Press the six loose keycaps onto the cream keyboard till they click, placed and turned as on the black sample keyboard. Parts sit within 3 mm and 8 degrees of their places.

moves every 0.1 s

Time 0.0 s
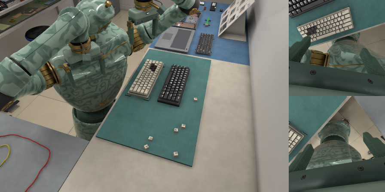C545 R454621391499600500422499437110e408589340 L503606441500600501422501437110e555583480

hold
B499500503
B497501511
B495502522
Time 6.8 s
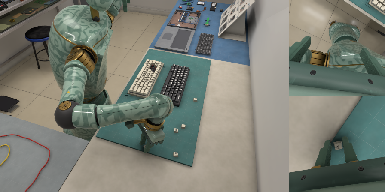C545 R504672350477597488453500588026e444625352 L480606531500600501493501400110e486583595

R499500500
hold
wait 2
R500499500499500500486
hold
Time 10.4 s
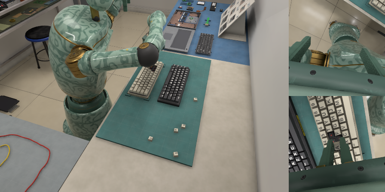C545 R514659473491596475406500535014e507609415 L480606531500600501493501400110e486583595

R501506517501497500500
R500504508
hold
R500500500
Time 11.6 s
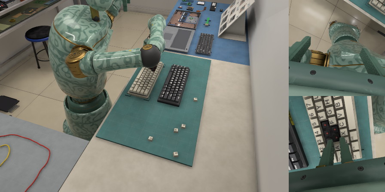C545 R515667478491596475405500531014e509614420 L480606531500600501493501400110e486583595

hold
hold
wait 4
R499500499
hold
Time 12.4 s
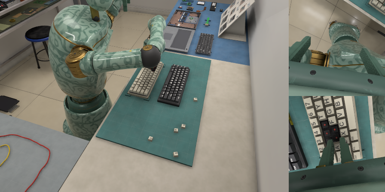C545 R515667478491597475405500531014e509614420 L480606531500600501493501400110e486583595

hold
R499499500500500500520
hold
R500500499
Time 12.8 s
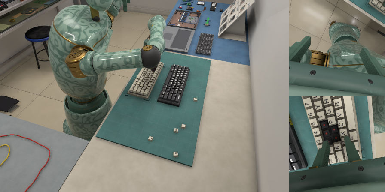C545 R515667478491597475405499531034e509614419 L480606531500600501493501400110e486583595

hold
hold
hold
R499493500500500500473
R499488501
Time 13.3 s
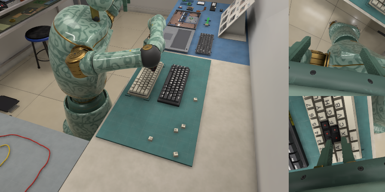C545 R515665478491597475405500531006e509613419 L480606531500600501493501400110e486583595

R500493501
R500502500
R499506500
R499506500
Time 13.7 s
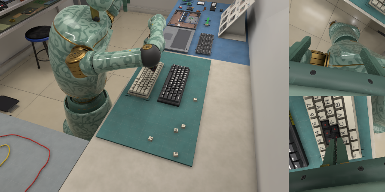C545 R515666478491597475405499531004e509613420 L480606531500600501493501400110e486583595

R499506500
R500506500
R500505500
R500506500
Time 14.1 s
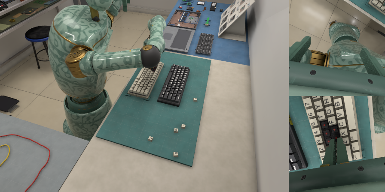C545 R515667478491597475405500531004e509614420 L480606531500600501493501400110e486583595

R500506500
hold
R500506500500500500500
hold
R500505500500500500522
R500500499
R502493496
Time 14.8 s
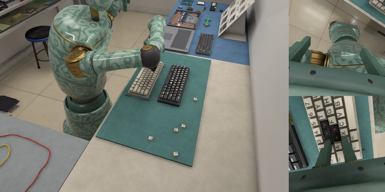C545 R515667478492597475405500532026e509614420 L480607531500600501493501400110e486583595

R509483486500498500500
R517477476500497500500
R526484464500495500500e491487473
R533494457500494500500
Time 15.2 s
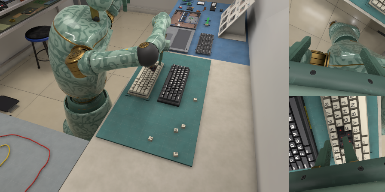C545 R521661471492597475404500528026e506608412 L480606531500600501493501400110e486583595

R537499453500494500500
R536499453500494499500
R536499452500494499500
R536499453500494499500
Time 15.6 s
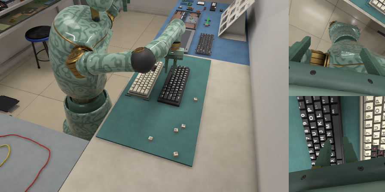C545 R537660451495597475402500520026e502606400 L480606531500600501493501400110e486584595

R536500453499494499500
R537500452499494499500
R537500452500494500500
R535502454500494499500
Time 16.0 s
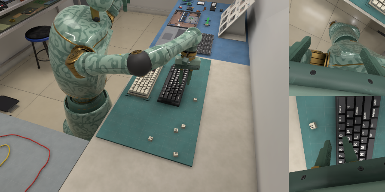C545 R555660427496597475400499510026e500605395 L480606531500600501493501400110e486584595

R530507462499495499500
R523512471499496499500
R514512483
R507510492
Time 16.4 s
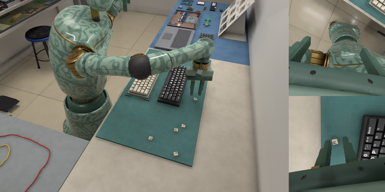C545 R565665414498597474400499504026e501609395 L480606531500600501493501400110e486584595

R502506498
R500502500
hold
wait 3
R500499501
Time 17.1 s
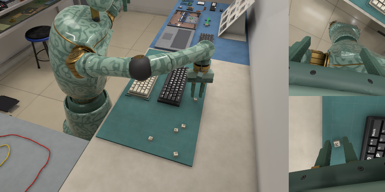C545 R565666414499597474400500504026e501610395 L480606531500600501493501400110e486584595

hold
hold
hold
R501509500500499500500
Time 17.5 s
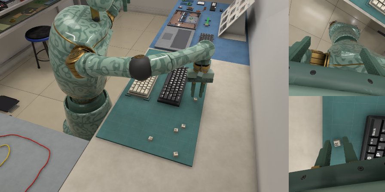C545 R566666414499597474400500504026e501610395 L480606531500600501493501400110e486584595

R502518500500498500500
R502517500
R500510500
R499504500
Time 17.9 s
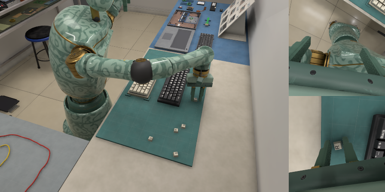C545 R566673414499597474400500502026e502613395 L480606531500600501493501400110e486584595

hold
hold
R500499500500500500486
hold
hold
